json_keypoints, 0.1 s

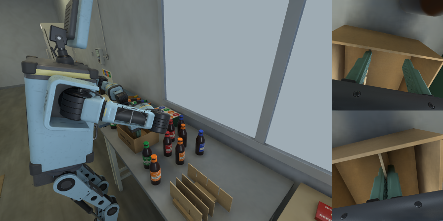R 348 -50 832, 1 0 -100, -100 -5 -1, 3. L 368 137 870, 13 1 -99, 99 6 13, 56. Base. Camera -25 -883 1444, 54 73 -42, 80 -60 -3
{"right": {"points": [347.0, -49.5, 952.2, 359.1, -49.3, 832.3, 336.3, -50.5, 832.2]}, "left": {"points": [351.6, 136.1, 988.8, 405.1, 139.3, 875.0, 330.1, 134.7, 864.9]}, "base": [0.0, 0.0, 0.000]}

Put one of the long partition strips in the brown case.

{"right": {"points": [347.1, -48.6, 952.4, 368.8, -47.8, 832.6, 327.1, -50.1, 832.3]}, "left": {"points": [351.7, 135.9, 987.1, 405.8, 138.9, 873.5, 330.8, 134.1, 863.1]}, "base": [-0.1, 0.1, 0.000]}
